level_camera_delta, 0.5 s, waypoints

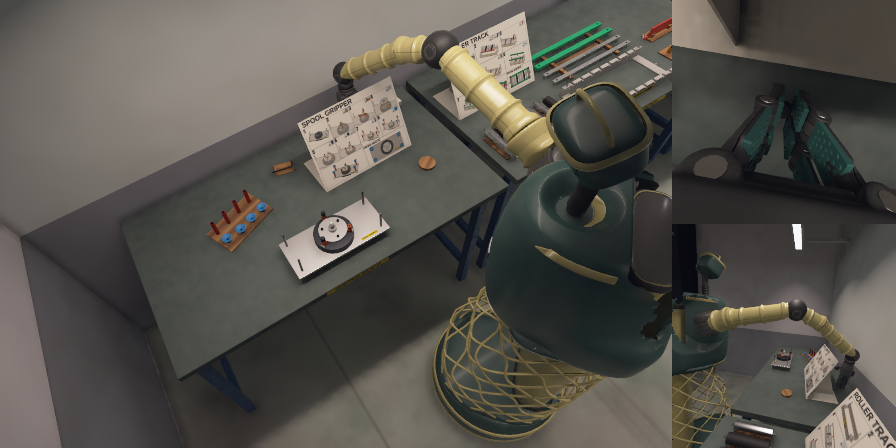R -81 1394 1461, 6 99 -14, -91 0 -41, 11. Base. Camera 2289, -9 83 55, 99 11 0

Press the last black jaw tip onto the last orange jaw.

R501306494504510500489 B500500500
